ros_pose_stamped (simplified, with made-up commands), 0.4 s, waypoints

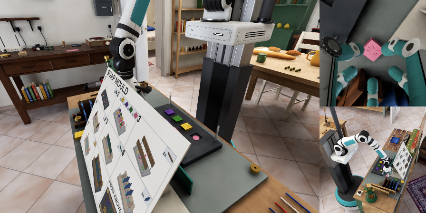R 605 111 74, 1 -1 -100, 93 -37 1, 52, tips 0 -34 147, 32 -10 146, 20 28 146, -20 28 146, -32 -10 146. Base. Camera 782 674 441, -43 -74 -52, -86 50 0
pose: {position: {x: 0.6047, y: 0.1113, z: 0.0742}, orientation: {x: 0.829, y: 0.559, z: 0.002, w: 0.005}}
gripper: {position: 0.0521}
thumb: {thumb_x: 0.0000, thumb_y: -0.0336, thumb_z: 0.1466}
index: {index_x: 0.0319, index_y: -0.0105, index_z: 0.1464}
middle: {middle_x: 0.0202, middle_y: 0.0275, middle_z: 0.1464}
ring: {ring_x: -0.0203, ring_y: 0.0278, ring_z: 0.1464}
little: {little_x: -0.0316, little_y: -0.0104, little_z: 0.1461}
base: {forward: 0.0000, left: 0.0000, turn_left: 0.000}

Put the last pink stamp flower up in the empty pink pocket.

pose: {position: {x: 0.6043, y: 0.1109, z: 0.0322}, orientation: {x: 0.829, y: 0.559, z: 0.001, w: 0.000}}
gripper: {position: 0.0523}
thumb: {thumb_x: 0.0000, thumb_y: -0.0333, thumb_z: 0.1465}
index: {index_x: 0.0318, index_y: -0.0106, index_z: 0.1464}
middle: {middle_x: 0.0201, middle_y: 0.0269, middle_z: 0.1464}
ring: {ring_x: -0.0204, ring_y: 0.0278, ring_z: 0.1464}
little: {little_x: -0.0317, little_y: -0.0104, little_z: 0.1461}
base: {forward: 0.0002, left: -0.0001, turn_left: 0.000}
